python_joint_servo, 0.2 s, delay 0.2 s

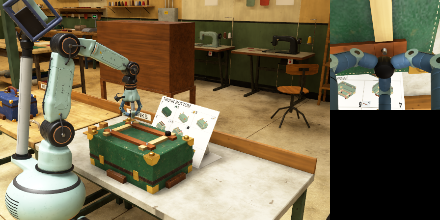R joints 9 -4 113 2 60 -66, 357 -55 222, 0 0 -100, 56 83 0, 22, tips 0 -20 132, 15 9 132, -17 9 132. Torso joints 160. Base. Camera -726 -1255 774, 71 63 -31, 66 -75 -1
arm.servo_j([0.160, -0.077, 1.978, 0.039, 1.050, -1.147])
arm.gripper.move(0.022)
arm.move_thumb(0.000, -0.020, 0.132)
arm.move_index(0.015, 0.009, 0.132)
arm.move_middle(-0.017, 0.009, 0.132)
torso.move(0.160)
base.move(0.000, 0.000, 0.000)

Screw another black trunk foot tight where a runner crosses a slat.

arm.servo_j([0.155, -0.047, 2.019, 0.040, 0.979, -1.144])
arm.gripper.move(0.007)
arm.move_thumb(0.000, -0.009, 0.125)
arm.move_index(-0.001, -0.001, 0.120)
arm.move_middle(0.000, 0.001, 0.120)
